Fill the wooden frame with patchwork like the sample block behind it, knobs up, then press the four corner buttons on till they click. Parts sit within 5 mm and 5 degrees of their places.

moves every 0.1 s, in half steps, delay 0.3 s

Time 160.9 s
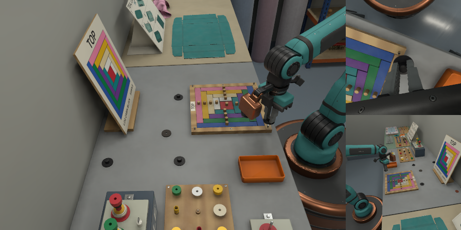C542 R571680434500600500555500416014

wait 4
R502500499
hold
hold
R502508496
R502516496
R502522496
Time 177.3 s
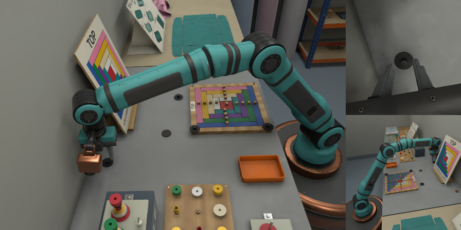C542 R427690405500600501600500506035

hold
hold
R501498502498500501465
hold
hold
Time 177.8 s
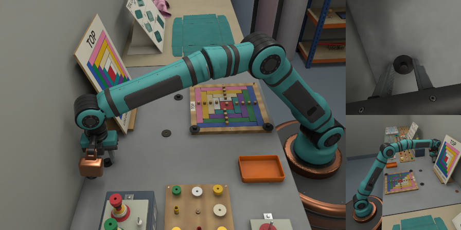C542 R427694405500600501600500506035

R503496501500500500500
hold
hold
hold
R502466503
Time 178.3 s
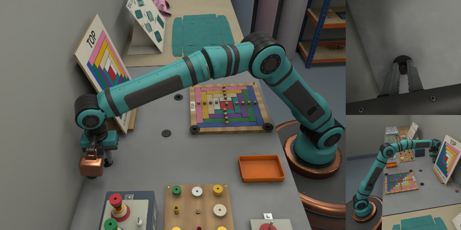C542 R427694405500600500600500506015

R502432503
R502392503
R504366502
R508352505500502500500
R516348507
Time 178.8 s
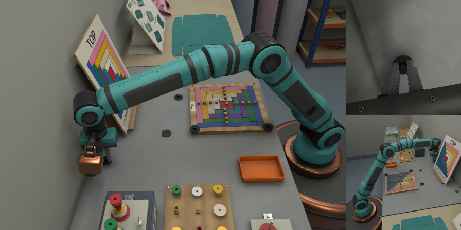C542 R427689405500600500600500506015

R535354518500508500500
R556368529500512500500
R585404546500520500500
R608440560500526500500
R620478576500534500500
